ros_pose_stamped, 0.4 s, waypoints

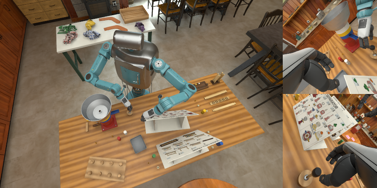R 397 106 173, 0 0 -100, 39 92 0, 42, tips 15 18 124, 24 75 125, 6 75 125. L 470 330 336, 0 -1 -100, -70 71 -1, 34, tips 15 -22 124, 24 -71 126, 7 -71 125. Base. Camera 763 435 1233, -44 -23 -87, -43 90 -2
right_pose: {position: {x: 0.3974, y: 0.1062, z: 0.1730}, orientation: {x: -0.201, y: -0.980, z: -0.001, w: 0.000}}
right_gripper: {position: 0.0421}
right_thumb: {thumb_x: 0.0149, thumb_y: 0.0181, thumb_z: 0.1242}
right_index: {index_x: 0.0239, index_y: 0.0752, index_z: 0.1253}
right_middle: {middle_x: 0.0064, middle_y: 0.0752, middle_z: 0.1249}
left_pose: {position: {x: 0.4696, y: 0.3297, z: 0.3364}, orientation: {x: 0.380, y: -0.925, z: 0.004, w: 0.001}}
left_gripper: {position: 0.0339}
left_thumb: {thumb_x: 0.0145, thumb_y: -0.0225, thumb_z: 0.1240}
left_index: {index_x: 0.0238, index_y: -0.0714, index_z: 0.1256}
left_middle: {middle_x: 0.0067, middle_y: -0.0713, middle_z: 0.1251}
base: {forward: 0.0000, left: 0.0000, turn_left: 0.000}

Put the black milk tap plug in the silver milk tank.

right_pose: {position: {x: 0.3932, y: 0.1066, z: 0.1232}, orientation: {x: -0.201, y: -0.980, z: -0.001, w: 0.000}}
right_gripper: {position: 0.0419}
right_thumb: {thumb_x: 0.0152, thumb_y: 0.0187, thumb_z: 0.1244}
right_index: {index_x: 0.0238, index_y: 0.0756, index_z: 0.1254}
right_middle: {middle_x: 0.0065, middle_y: 0.0750, middle_z: 0.1252}
left_pose: {position: {x: 0.4697, y: 0.3297, z: 0.3363}, orientation: {x: 0.380, y: -0.925, z: 0.004, w: 0.001}}
left_gripper: {position: 0.0345}
left_thumb: {thumb_x: 0.0147, thumb_y: -0.0217, thumb_z: 0.1240}
left_index: {index_x: 0.0238, index_y: -0.0720, index_z: 0.1256}
